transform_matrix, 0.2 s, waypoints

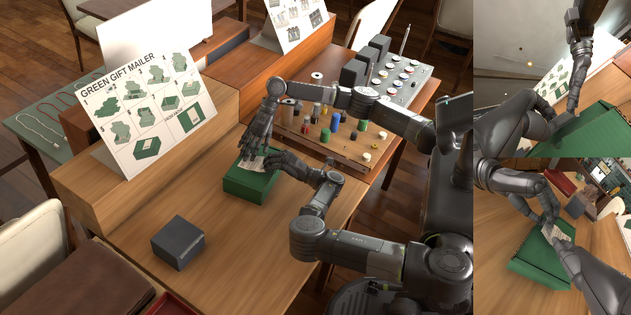R 645 -221 848, -1 -10 -100, 19 98 -10, 31, tips 55 104 74, 27 144 97, 4 157 98, -18 144 98, -40 123 85. L 588 -111 882, 88 0 -47, -47 0 -88, 0, tips 14 -39 124, 19 -53 126, 3 -54 125, -12 -49 120, -27 -51 109. Base. Camera 327 819 1858, 27 -66 -70, -92 -38 0
right matrix: -0.981 0.195 -0.007 0.645 0.194 0.976 -0.097 -0.221 -0.012 -0.096 -0.995 0.848; gripper: 0.031; thumb: 0.055 0.104 0.074; index: 0.027 0.144 0.097; middle: 0.004 0.157 0.098; ring: -0.018 0.144 0.098; little: -0.040 0.123 0.085
left matrix: -0.001 -0.471 0.882 0.588 -1.000 -0.001 -0.001 -0.111 0.001 -0.882 -0.471 0.882; gripper: 0.000; thumb: 0.014 -0.039 0.124; index: 0.019 -0.053 0.126; middle: 0.003 -0.054 0.125; ring: -0.012 -0.049 0.120; little: -0.027 -0.051 0.109
base: 0.000 0.000 0.000

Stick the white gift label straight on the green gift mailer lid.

right matrix: -0.981 0.193 -0.024 0.644 0.194 0.972 -0.134 -0.222 -0.003 -0.136 -0.991 0.842; gripper: 0.027; index: 0.027 0.143 0.097; middle: 0.004 0.148 0.108; ring: -0.017 0.145 0.098; little: -0.040 0.123 0.086
left matrix: -0.001 -0.471 0.882 0.588 -1.000 -0.001 -0.001 -0.111 0.001 -0.882 -0.471 0.881; gripper: 0.013; thumb: 0.014 -0.029 0.124; index: 0.019 -0.064 0.126; middle: 0.003 -0.062 0.125; ring: -0.012 -0.057 0.120; little: -0.027 -0.061 0.109
